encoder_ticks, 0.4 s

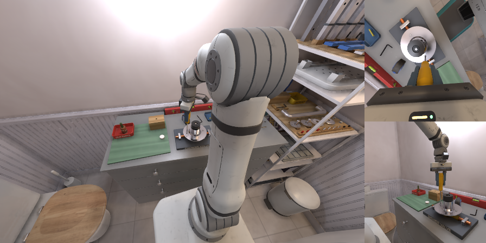R joints 6 8 115 0 57 120, 480 -42 194, 0 0 -100, -81 59 1, 27. Torso joints 510. Base. Camera 1 127 664, 68 -20 -70, -28 -96 0
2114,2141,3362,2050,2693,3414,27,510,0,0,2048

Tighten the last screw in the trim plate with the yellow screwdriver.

2114,2141,3365,2046,2685,3968,0,510,0,0,2048
